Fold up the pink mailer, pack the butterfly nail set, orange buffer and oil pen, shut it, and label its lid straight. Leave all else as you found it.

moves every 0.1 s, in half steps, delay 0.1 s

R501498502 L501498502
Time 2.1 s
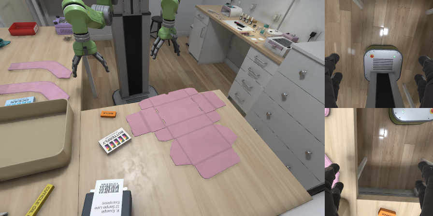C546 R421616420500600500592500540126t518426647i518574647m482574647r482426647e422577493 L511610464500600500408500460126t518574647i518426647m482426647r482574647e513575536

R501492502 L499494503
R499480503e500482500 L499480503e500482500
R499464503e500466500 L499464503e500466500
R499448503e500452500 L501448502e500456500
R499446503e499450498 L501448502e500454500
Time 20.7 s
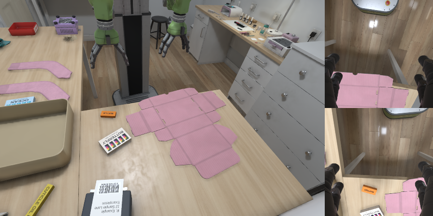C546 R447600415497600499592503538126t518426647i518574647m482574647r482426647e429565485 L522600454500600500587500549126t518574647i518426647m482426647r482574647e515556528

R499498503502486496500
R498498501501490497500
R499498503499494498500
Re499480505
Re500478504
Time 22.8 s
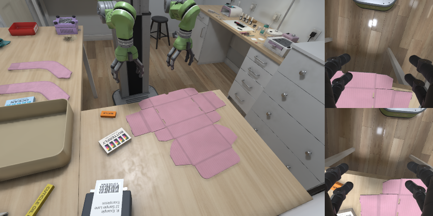C546 R468615411499600501587500549095t518443647i518554647m482554647r482446647e436568479 L531614446500600501587500549095t518557647i518446647m482446647r482554647e518561521

R521512499t500507500i500489496m500489496r500511496 L509514495t500493500i500511496m500511496r500489496
Rt500508500i500489492m500489492r500511492 Lt500492500i500511492m500511492r500489492
Rt500509500i500495495m500495495r500505495 Lt500491500i500505495m500505495r500495495
Rt500509496i500497495m500497495r500503495 Lt500491496i500503495m500503495r500497495
Rt500509492 L498498501t500491492
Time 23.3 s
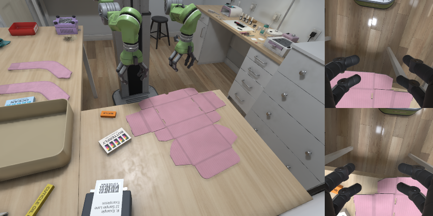C546 R472617410500600500587500549069t518454647i518539641m482539641r482461641e438569478 L533617444500600501587500549069t518546647i518461641m482461641r482539641e519563519

Rt500502500i500493497m500493497r500507497 Lt500498500i500507497m500507497r500493497 B504501499
Rt500498501i500500499m500500499r500500499 Lt500502501i500500499m500500499r500500499 B513504498
Rt500502498i500499500m500499500r500501500 Lt500498498i500501500m500501500r500499500e500514500 B524508496
Rt500509497i500494499m500494499r500506499 Lt500491497i500506499m500506499r500494499e500518500 B535512494
Rt500503495i500502500m500502500r500498500 Lt500497495i500498501m500498501r500502501 B544514493
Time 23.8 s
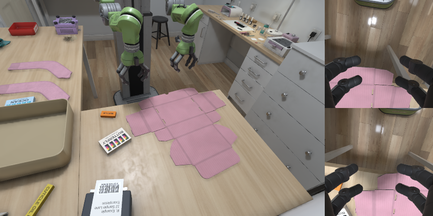C546 R475616406500600500588500548059t518461642i518536638m482536638r482464638e441569474 L535616439501600500587500549059t518539642i518464638m482464638r482536638e522564515

B550516492
Ri500505501m500505501r500495501 Li500495501m500495501r500505501 B553516491
B553517490
B551516491
B547515492
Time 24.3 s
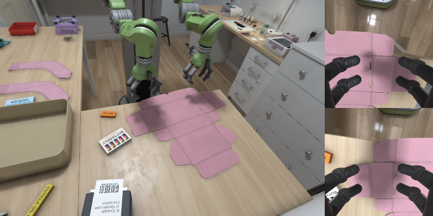C546 R489617384500600500589500546060t518462639i518538639m482538639r482462639e456569455 L551617415500600501589500546059t518538639i518462639m482462639r482538639e538565493

B540512494
B531510495
R498498504 B521507496
hold
hold
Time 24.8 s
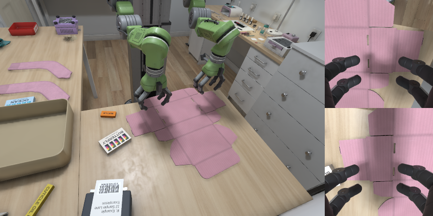C546 R498618370500600500590500544060t518462639i518538639m482538639r482462639e467569441 L560618400500600501590500544060t518538639i518462639m482462639r482538639e549565477

hold
hold
hold
hold
hold
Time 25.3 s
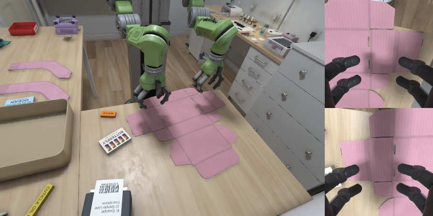C546 R497617371500600500590500544060t518462639i518538639m482538639r482462639e467569440 L559617401500600500590500544060t518538639i518462639m482462639r482538639e550565477

hold
hold
hold
hold
R503524501 L501522502
